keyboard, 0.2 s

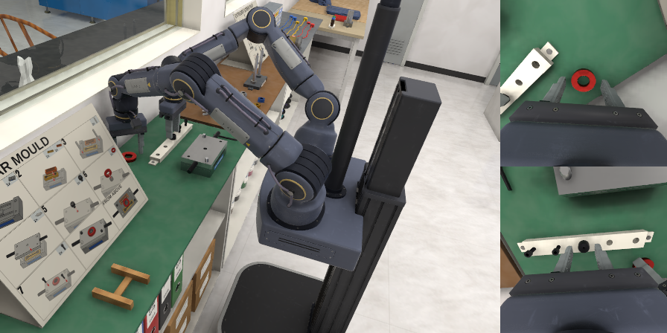R -179 677 1157, 0 100 0, -28 0 -96, 42. L -299 697 1034, 0 100 -1, -88 0 -48, 68. Base. Camera 724, 7 56 82, 99 -13 0

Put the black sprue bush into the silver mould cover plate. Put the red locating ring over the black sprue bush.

R> f11 w1 x40 L> f12 l1 x40
